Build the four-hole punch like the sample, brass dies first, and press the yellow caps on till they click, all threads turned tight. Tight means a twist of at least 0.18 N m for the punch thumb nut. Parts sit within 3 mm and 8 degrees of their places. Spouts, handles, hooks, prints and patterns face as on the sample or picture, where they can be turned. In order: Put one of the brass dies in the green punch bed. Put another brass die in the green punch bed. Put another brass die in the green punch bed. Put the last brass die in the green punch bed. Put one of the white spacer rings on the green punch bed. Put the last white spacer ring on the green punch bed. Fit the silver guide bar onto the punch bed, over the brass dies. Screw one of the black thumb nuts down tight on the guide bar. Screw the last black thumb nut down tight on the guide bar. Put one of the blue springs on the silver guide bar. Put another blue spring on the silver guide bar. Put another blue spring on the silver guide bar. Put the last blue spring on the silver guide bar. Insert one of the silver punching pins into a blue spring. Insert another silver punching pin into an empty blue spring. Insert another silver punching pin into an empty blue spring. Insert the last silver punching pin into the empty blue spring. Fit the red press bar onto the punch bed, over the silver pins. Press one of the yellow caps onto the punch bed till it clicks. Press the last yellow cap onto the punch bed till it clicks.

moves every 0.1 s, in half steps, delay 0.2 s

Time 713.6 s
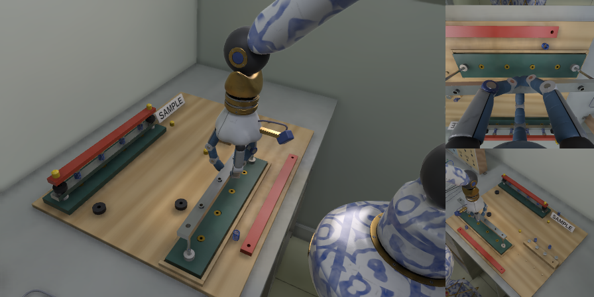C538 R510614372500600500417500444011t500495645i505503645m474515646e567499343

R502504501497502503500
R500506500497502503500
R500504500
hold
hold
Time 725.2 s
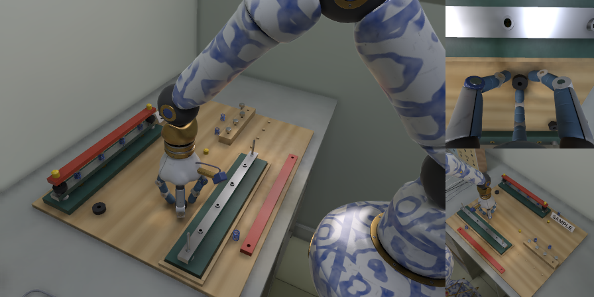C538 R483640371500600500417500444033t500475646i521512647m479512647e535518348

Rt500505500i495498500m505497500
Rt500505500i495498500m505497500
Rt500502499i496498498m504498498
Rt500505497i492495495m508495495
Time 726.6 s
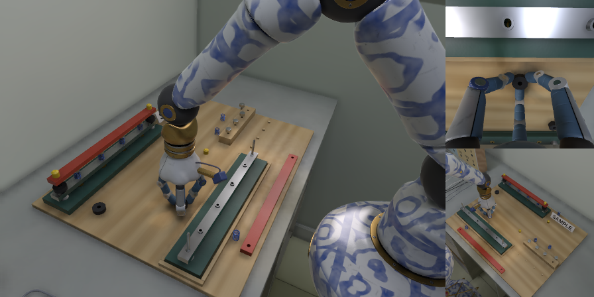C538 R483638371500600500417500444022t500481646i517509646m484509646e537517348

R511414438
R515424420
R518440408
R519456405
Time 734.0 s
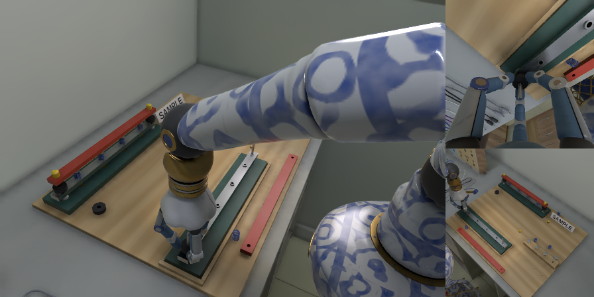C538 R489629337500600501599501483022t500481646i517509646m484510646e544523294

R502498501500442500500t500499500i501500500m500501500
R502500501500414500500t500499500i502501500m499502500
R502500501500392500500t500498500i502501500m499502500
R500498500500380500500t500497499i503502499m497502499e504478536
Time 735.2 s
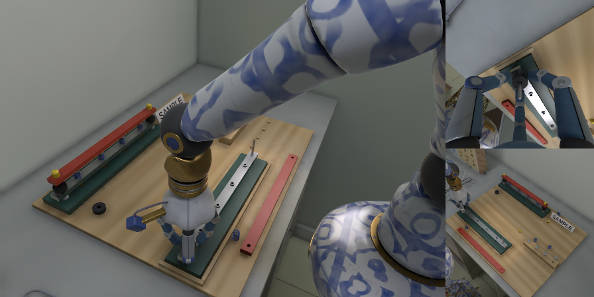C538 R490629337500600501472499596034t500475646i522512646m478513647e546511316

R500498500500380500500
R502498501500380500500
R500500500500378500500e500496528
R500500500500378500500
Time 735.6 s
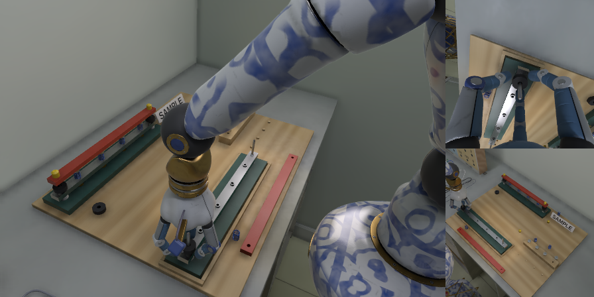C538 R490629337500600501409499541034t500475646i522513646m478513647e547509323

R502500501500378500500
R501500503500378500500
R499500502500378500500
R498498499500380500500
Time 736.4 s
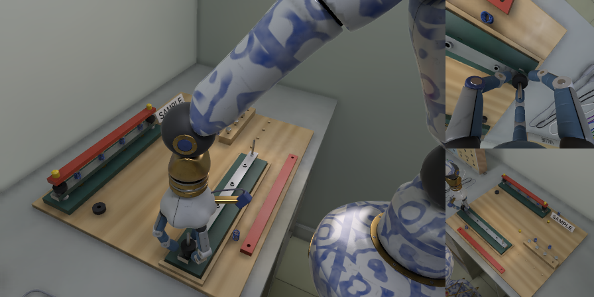C538 R490629337500600500476500403034t500475646i522513646m478513647e547508336

R500500500500380500500
R500500500500380500500
R500500500500386500500
R502500501500426500500
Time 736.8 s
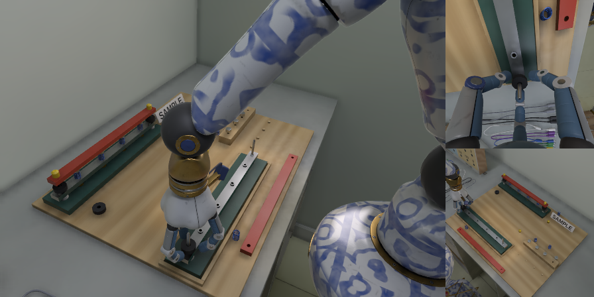C538 R490629336500600500559500419034t500475646i522513646m478513647e547508342

R502498501500472500500
hold
hold
R498500499500504500500t500502500i498499500m503498499
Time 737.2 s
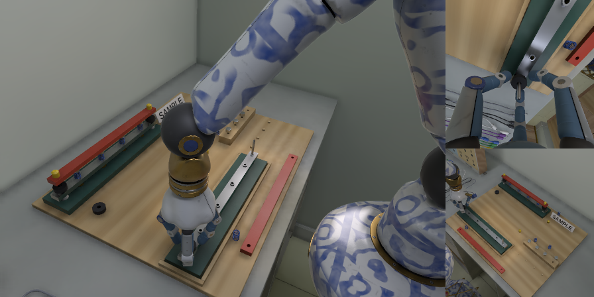C538 R490629336500600500588500452034t500475646i522513646m478513647e547508344

R498500499500512500500t500504500i496498500m505497499
R500500500500534500500m504497500
R500500500500558500500t500504500i496498500m503497500
R500500500500588500500t500504500i496498500m499500500
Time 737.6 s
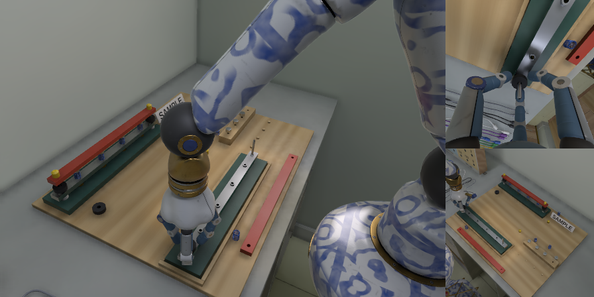C538 R489629336500600500584500446029t500478646i520511646m481511646e547508343

R500500500500612500500t500499500i496498500
R501500498500622500500t500501499i498499499m503498499e501498464
R501500498500624500500t500505498i493497497m509495497
R500500500500624500500t500510496i488494494m514492494
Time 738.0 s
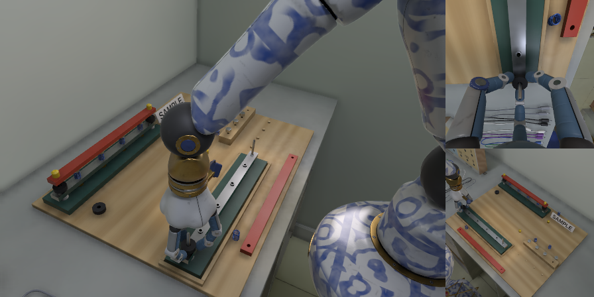C538 R490629337500600500533500406026t500479646i517509647m481511647e547508338

R499500502500624500500t500511496i486494493m514492493
R500500500500624500500
R500498500500624500500t500509496m513491493
R500498500500624500500e497502463
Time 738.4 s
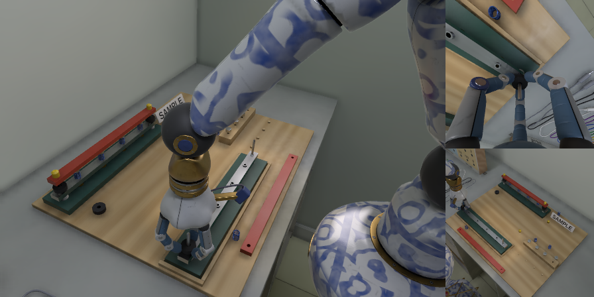C538 R490630337500600500448500415022t500482646i517508646m484511646e547508332

R500500500500624500500
R500500500500624500500
R499498502500624500500
R499498502500624500500
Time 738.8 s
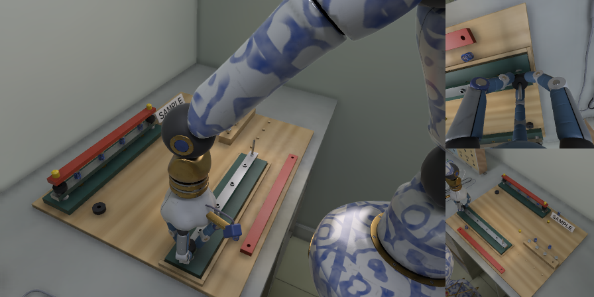C538 R490630337500600501401500487022t500482646i517508646m483510646e546509325

R500500500500624500500e497510463
R500498500500624500500
R502498501500624500500
R502500501500624500500i486496493
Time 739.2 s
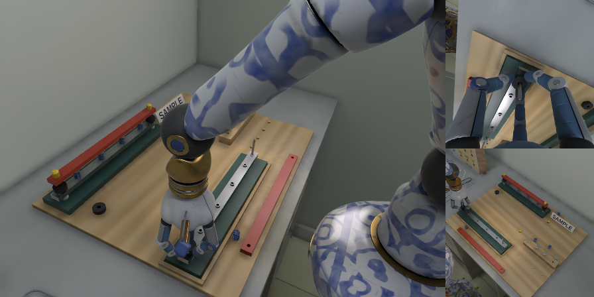C538 R489629337500600501428499569021t500482646i517508646m484510646e546510318

R502500501500624500500e497516458
R502498501500624500500
R502500501500624500500
R502500501500622500500e496522455
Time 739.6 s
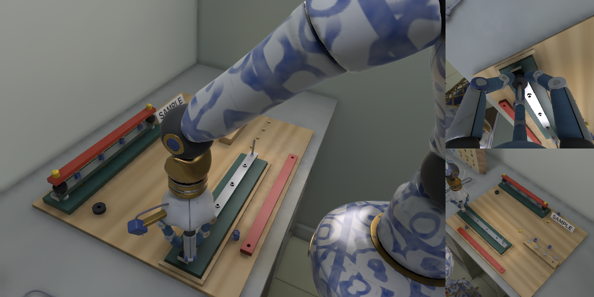C538 R489629337500600501509499600022t500482646i517508646m484510646e545513310

R503498499500622500500
R503498499500624500500
R503500499500624500500
R501500498500624500500e494536453
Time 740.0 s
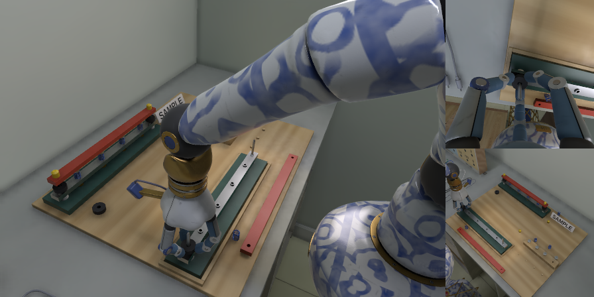C538 R489629338500600501582499557022t500482646i517508646m484510646e545518301

R501498498498616499500
R501498498498574499500
R501500498500530500500
hold
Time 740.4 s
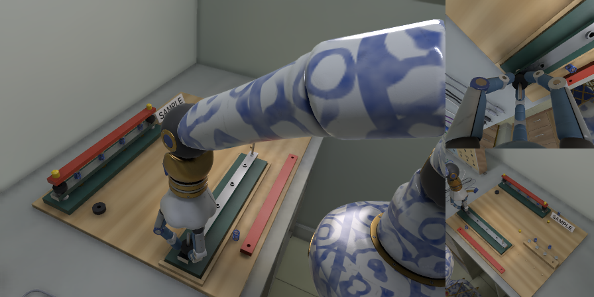C538 R489629338499600501597501477022t500482646i517508646m484510646e544524293

hold
R500500500500500500500i485497494
hold
hold
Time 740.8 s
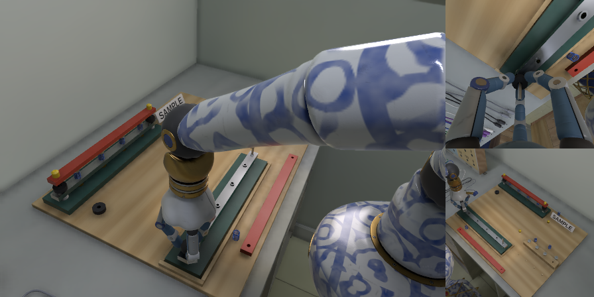C538 R489629338499600502596501471022t500482646i517508646m484510646e544524293

hold
R500500500500500500500
hold
hold
hold
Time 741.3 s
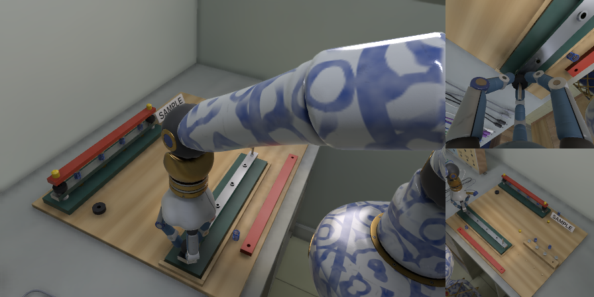C538 R489629338499600502595501470022t500482646i517509646m483510646e544524293

Rt500508496i487496494
R501498498500494500500t500504498i494498497m506496497
R501498496501486498500t500499500i500500501m500500501
R501498496501466498500i501501500m499501500
R501500498500442500500t500499500i501501500m499501500
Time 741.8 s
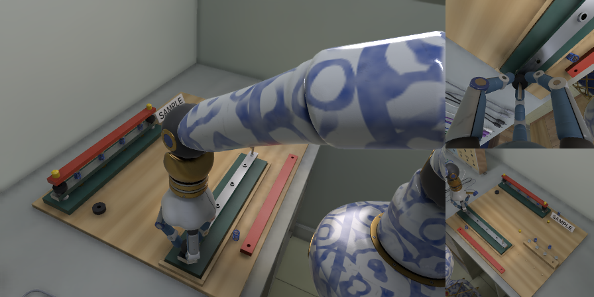C538 R489629338500600502597501474023t500481646i518509646m483510647e544524293

R501500498498412499500t500499499i501501499m498501499
R500500500500388500500t500497500i502501500m497502500
R500498500500378500500i502501500
R500498500500378500500
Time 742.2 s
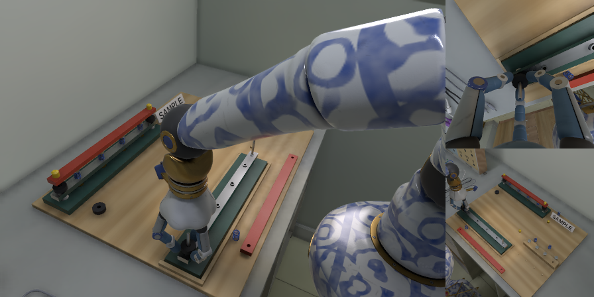C538 R490629337500600501595499532028t500478646i520511646m481512646e544519299

R500498500500376500500e504478540
R500500500499376502500i501501500m499500500
R502500501500376500500t500499500
R501498503500376500500m499500500
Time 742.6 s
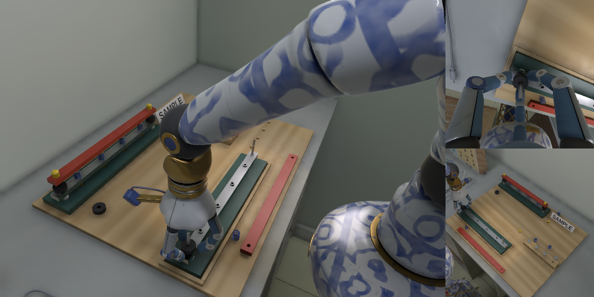C538 R489629337500600501535499594032t500477646i521511647m479513646e545514308

R500498500500376500500t500499500
R500500500500376500500i500501500m499500500
R500500500498376499500
R499500502498378499500
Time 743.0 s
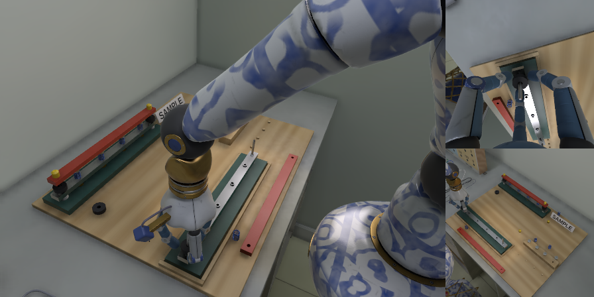C538 R490629337500600501449499586033t500475646i522512647m478513647e546511317

R500498500500378500500t500499500e502492529
R502498501500376500500
R500500500500376500500
R499500502500376500500
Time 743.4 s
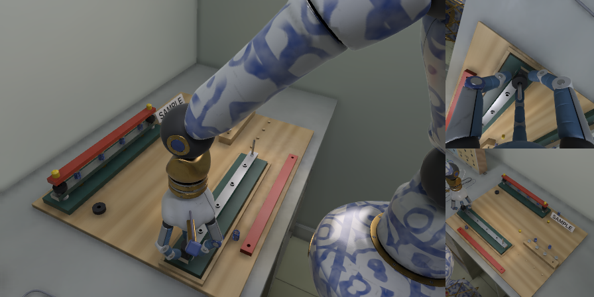C538 R490629337500600501401500515034t500475646i522513647m478513647e546509324

R500500500500376500500
R502500501500376500500
R500500500500376500500
R500498500500376500500
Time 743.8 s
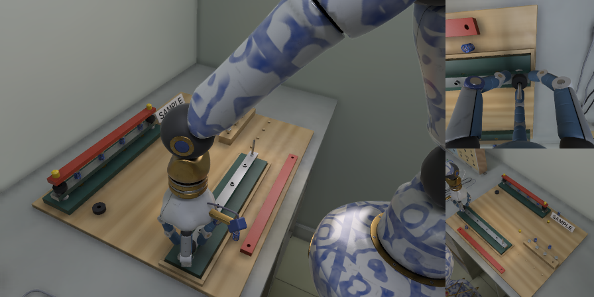C538 R490630337500600501426500432034t500474646i522513647m478513647e547508331

R500498500500376500500
R502500501500378500500e500500523
R500500500500376500500
R500500500500376500500
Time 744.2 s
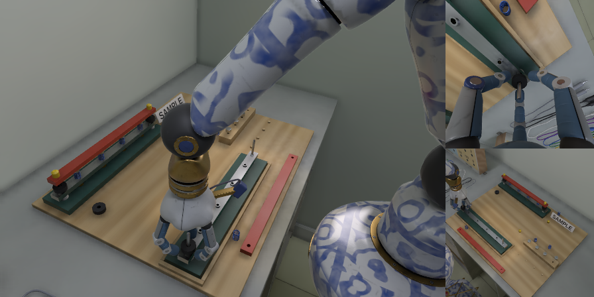C538 R490629337500600500506500400034t500474646i522513647m478513647e547508337

R499500502500376500500
R500500500500384500500
R500500500500426500500
R502500501500472500500
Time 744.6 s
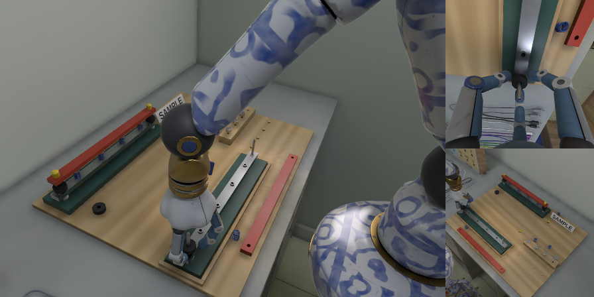C538 R489630336500600500580500441034t500474646i522513647m478513647e547508343

hold
hold
R500498500500506500500t500502500i498498500m502499500
R500498500500512500500t500504500i496497500m504498500
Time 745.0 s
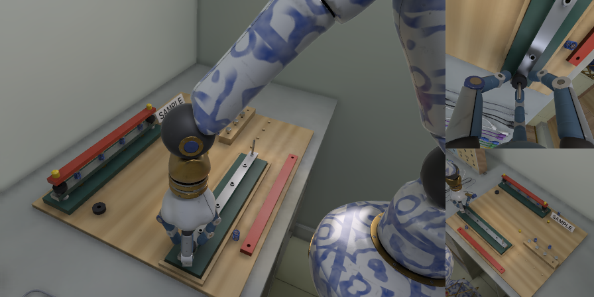C538 R490630336500600500587500451034t500474646i522513647m478513647e547508344

R500500500500532500500m504498500
R500500500500558500500t500504501i495498500m504498500
R500500500500588500500t500504501i495498500m504497500
R500500500500610500500t500499500i495498500m500499500e499498468
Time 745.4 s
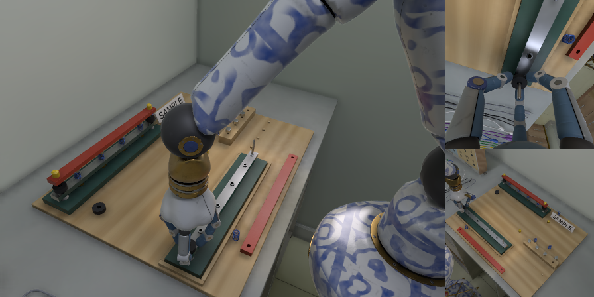C538 R490630336500600500574500433026t500478647i518510647m482511647e547508343

R500500500500622500500t500504498i495497498m505497498
R500500500500624500500t500508496i490495495m510494495
R500500500500624500500t500511495i486493492m514492492
R500500500500624500500
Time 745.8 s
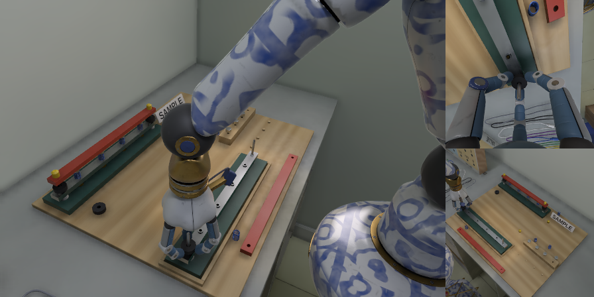C538 R490630336500600500500500400023t500480646i516508647m483510647e547508337

R500498500500622500500m513491493
R500498500500622500500e499504463
R500498500500624500500
R500498500500624500500i486495492
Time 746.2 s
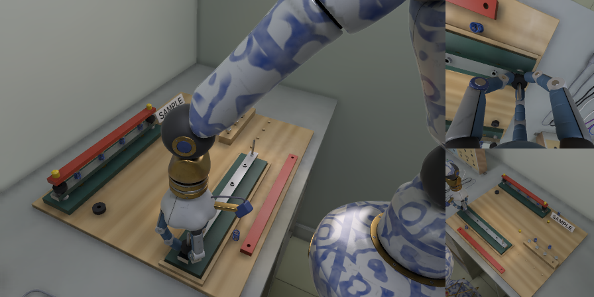C538 R490630337500600500423500436022t500481646i516508646m483510646e547508330

R499498502500622500500
R500498500500624500500
R502498501500624500500
R502498501500624500500e498508461
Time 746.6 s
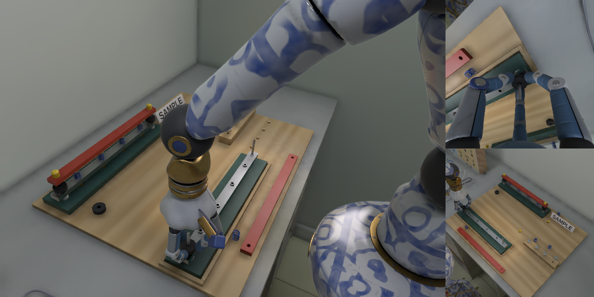C538 R489630337500600501402500520022t500481646i516508646m483510646e546509324

R502498501500622500500
R502498501500624500500
R502498501500624500500
R502498501500624500500i485495493e497516456
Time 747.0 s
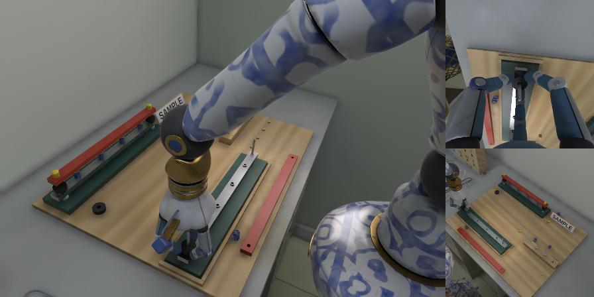C538 R489630337500600501454499589022t500481646i516508646m484510646e546511316

R503498499500622500500
R503498499500622500500
R503498499500624500500
R503498499500624500500
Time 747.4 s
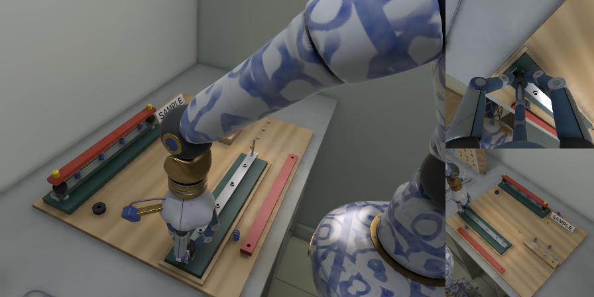C538 R489630337500600501540499592022t500481646i516509646m484510646e545514308

R503498499498622499500e496528454
R501498498498624499500
R501498496501624498500i484496493
R501498496501616498500
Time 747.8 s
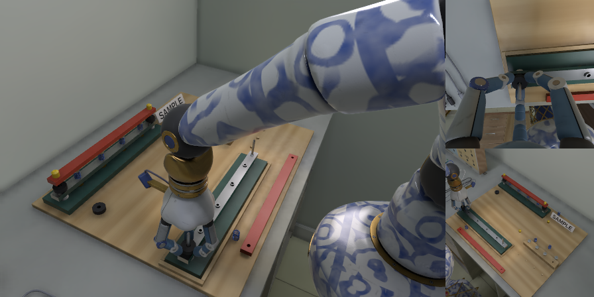C538 R489630338500600501596500528022t500481646i516509646m484511646e544520299

R501498496500574500500
hold
hold
hold
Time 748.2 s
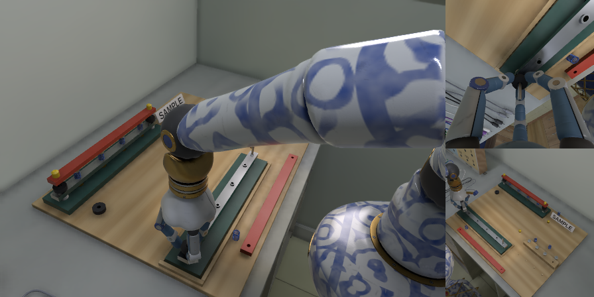C538 R490629338500600502596501472022t500481646i516509646m484510646e544524293

R500500500500500500500
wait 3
R500500500500500500500
hold
hold
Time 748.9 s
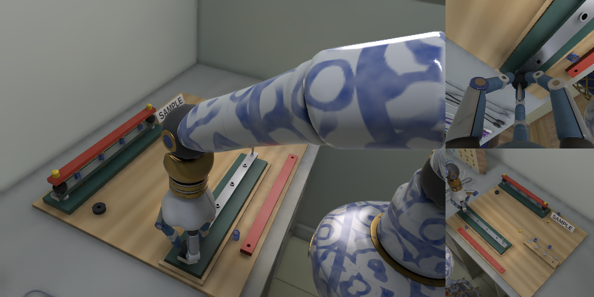C538 R489630338499600502596501472022t500481646i516509646m484510646e544524293

hold
R501498498500494500500t500506498i489497495m509493495
R500498496499484497500t500502500i497499499m503498499
R500498494499464497500t500499500i501500500m500501500
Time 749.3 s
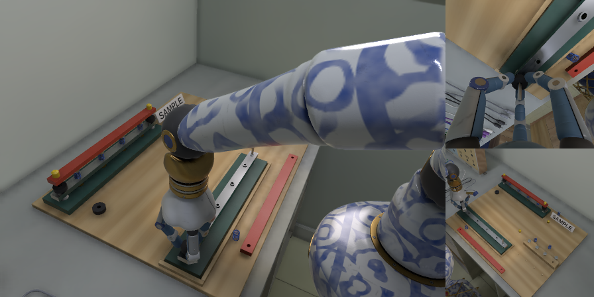C538 R489629338499600502596501472022t500481646i516509646m483510646e544524293

R501500496500440500500t500499499i501501500m499501500
R501500498500410500500t500498499i500501499m498501500
R502500501500388500500t500498500i501500499m497501500
R500500500500376500500t500498500i502500499m497502500
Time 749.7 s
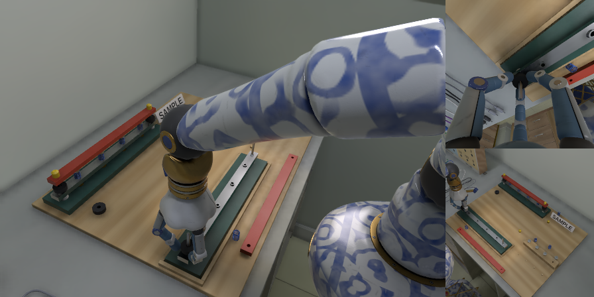C538 R490629337500600502599500512026t500479646i519511647m482511646e544521297

R500500500500376500500
R500498500500376500500e504478540
R500498500499376502500i502501500m499500500
R502500501498376499500t500499501m499500500
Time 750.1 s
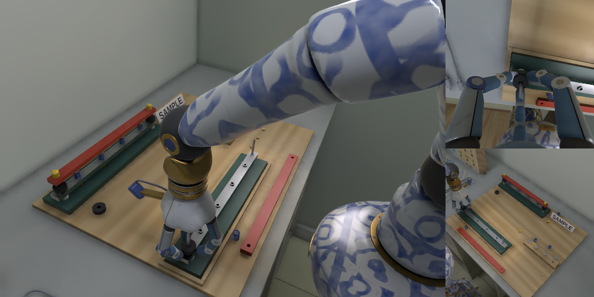C538 R489630337500600502554499584031t500477646i520511646m480513647e545515306

R502500501500376500500t500498501
R500500500500376500500m499500500
R500498500500376500500
R499498502500376500500
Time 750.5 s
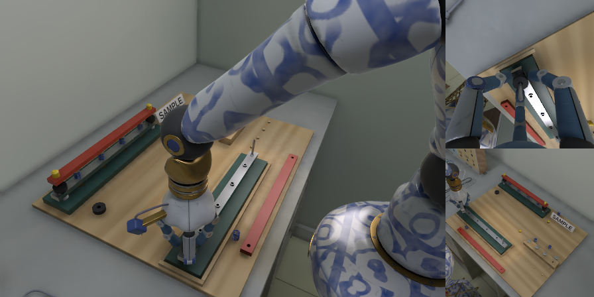C538 R490630337500600501468499595034t500475647i522512646m479513647e546511315

R499500502498376499500
R502500501498376499500e501494530
R500500500500378500500
R500498500500376500500
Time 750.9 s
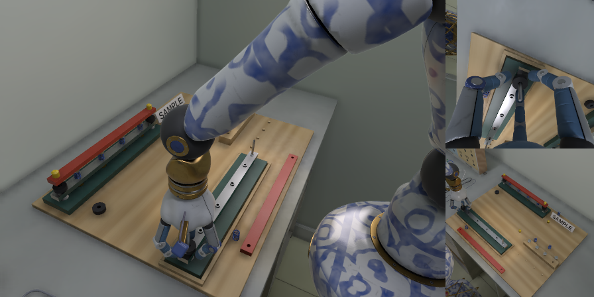C538 R490630337500600501406500535034t500475647i522512646m478513647e546510323

R500498500500376500500
R500500500500378500500
R500500500500378500500
R500500500500378500500
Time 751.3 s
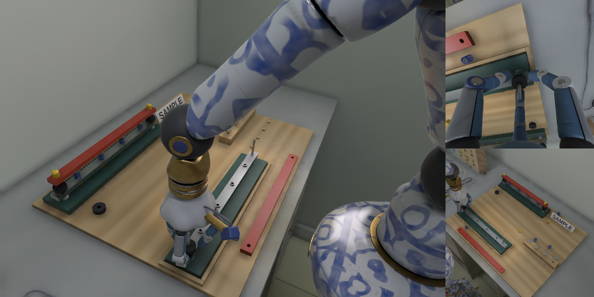C538 R490630336500600501414500450034t500475647i522512646m478513647e547508329

R500500500498376499500
R502500501500376500500
R501498503500376500500
R500498500500376500500
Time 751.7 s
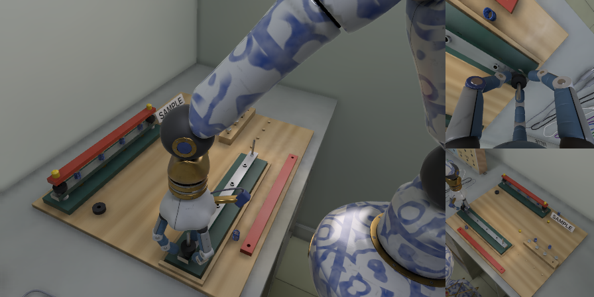C538 R490630336500600500484500401034t500475647i522512646m478513647e547508336

R500500500500376500500e499500525
R500500500500376500500
R500500500500384500500
R499500502498426499500
